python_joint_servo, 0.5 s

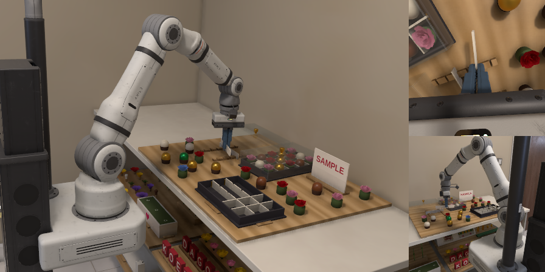R joints -17 26 100 0 53 -56, 571 154 860, 1 0 -100, -96 29 -1, 2. Torso joints 362. Base. Camera -265 -1177 1404, 46 83 -31, 88 -47 6
arm.servo_j([-0.292, 0.461, 1.750, 0.001, 0.922, -0.986])
arm.gripper.move(0.002)
torso.move(0.362)
base.move(0.000, 0.000, 0.000)

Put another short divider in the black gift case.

arm.servo_j([-0.147, 0.325, 1.945, -0.005, 0.866, -0.745])
arm.gripper.move(0.000)
